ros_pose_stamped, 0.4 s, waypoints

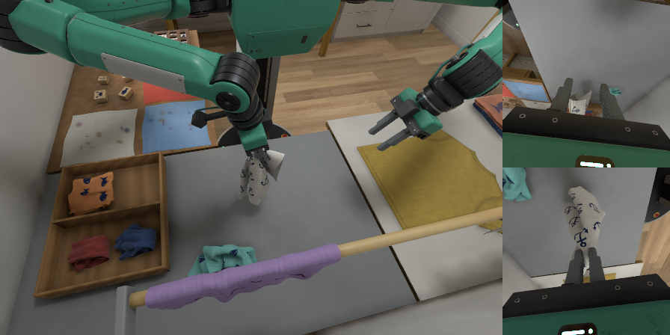R 516 -176 265, 0 24 -97, -100 1 0, 10. L 536 142 251, -5 -47 -88, 100 -8 -1, 43. Base. Camera 826 -283 719, -50 15 -85, 24 97 3
right_pose: {position: {x: 0.5159, y: -0.1759, z: 0.2650}, orientation: {x: -0.699, y: 0.704, z: 0.087, w: 0.088}}
right_gripper: {position: 0.0096}
left_pose: {position: {x: 0.5362, y: 0.1422, z: 0.2511}, orientation: {x: 0.714, y: 0.657, z: -0.181, w: 0.161}}
left_gripper: {position: 0.0428}
base: {forward: 0.0000, left: 0.0000, turn_left: 0.000}

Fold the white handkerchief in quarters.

right_pose: {position: {x: 0.5168, y: -0.1652, z: 0.2626}, orientation: {x: -0.699, y: 0.704, z: 0.088, w: 0.092}}
right_gripper: {position: 0.0059}
left_pose: {position: {x: 0.5359, y: 0.1422, z: 0.2512}, orientation: {x: 0.713, y: 0.657, z: -0.181, w: 0.161}}
